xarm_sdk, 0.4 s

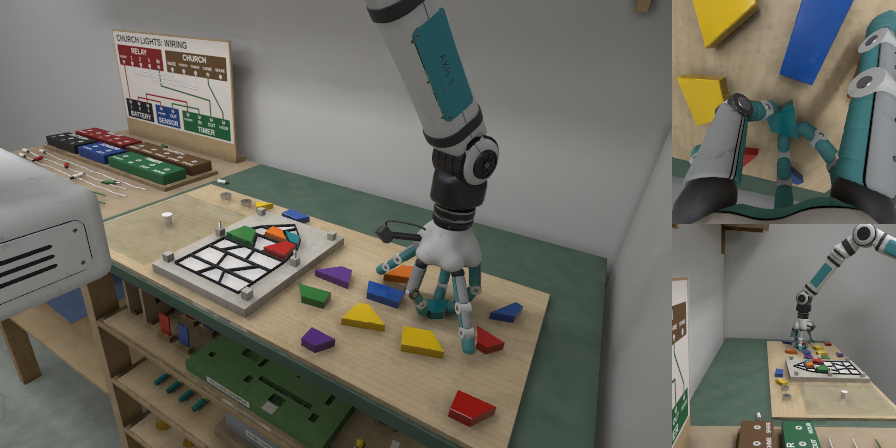R 585 -260 27, 0 0 -100, 89 -45 0, 36, tips 0 -25 147, 110 -36 132, 16 21 146, -15 21 147, -109 -35 133. Base. Camera 20 -423 438, 75 49 -44, 57 -82 5
arm.set_servo_cartesian([584.6, -259.5, 27.0, -179.8, -0.2, 63.1])
arm.set_gripper_position(192)
arm.move_thumb(0.0, -25.1, 146.7)
arm.move_index(109.5, -35.7, 132.3)
arm.move_middle(15.7, 21.1, 146.3)
arm.move_ring(-15.4, 21.1, 146.6)
arm.move_little(-108.9, -35.5, 132.8)
base.move(0.0, 0.0, 0.0)

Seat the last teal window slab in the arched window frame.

arm.set_servo_cartesian([584.3, -258.8, 32.9, -179.6, 0.0, 63.4])
arm.set_gripper_position(177)
arm.move_thumb(0.0, -23.7, 145.8)
arm.move_index(108.0, -34.9, 132.8)
arm.move_middle(14.3, 20.2, 145.9)
arm.move_ring(-14.0, 19.2, 146.3)
arm.move_little(-105.0, -34.5, 135.9)
